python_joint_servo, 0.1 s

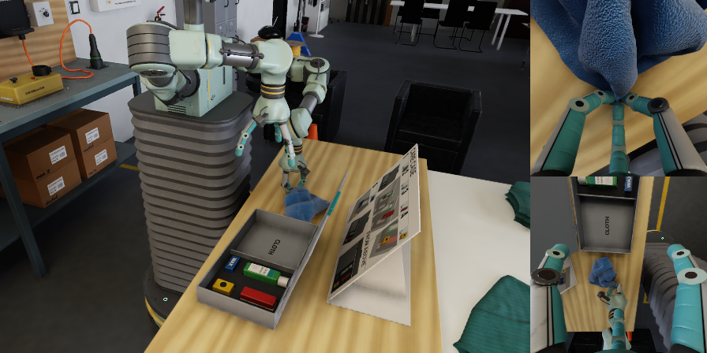R joints -36 125 45 119 -93 95 51, 395 -312 286, 0 0 -100, -86 50 0, 142, tips 0 -82 147, 71 41 147, -71 41 147. L joints 88 1 -114 98 -118 79 -31, 405 -60 16, 1 0 -100, -28 -96 0, 10, tips 0 12 147, 12 -7 147, -11 -7 147. Torso joints 416. Base. Camera 650 -1175 737, -25 82 -51, 95 31 4
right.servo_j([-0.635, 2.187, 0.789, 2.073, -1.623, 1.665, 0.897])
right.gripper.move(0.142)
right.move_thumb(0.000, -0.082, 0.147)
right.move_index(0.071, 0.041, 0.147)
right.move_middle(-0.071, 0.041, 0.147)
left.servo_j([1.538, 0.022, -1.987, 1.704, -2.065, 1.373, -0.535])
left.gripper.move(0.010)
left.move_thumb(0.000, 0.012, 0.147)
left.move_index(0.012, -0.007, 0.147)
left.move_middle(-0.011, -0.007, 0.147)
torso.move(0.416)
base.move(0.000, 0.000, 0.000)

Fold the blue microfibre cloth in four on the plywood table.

right.servo_j([-0.636, 2.188, 0.789, 2.070, -1.622, 1.665, 0.896])
left.servo_j([1.533, 0.022, -1.991, 1.700, -2.063, 1.373, -0.537])
left.gripper.move(0.000)
left.move_thumb(0.000, 0.007, 0.147)
left.move_index(0.008, -0.004, 0.147)
left.move_middle(-0.005, -0.003, 0.147)
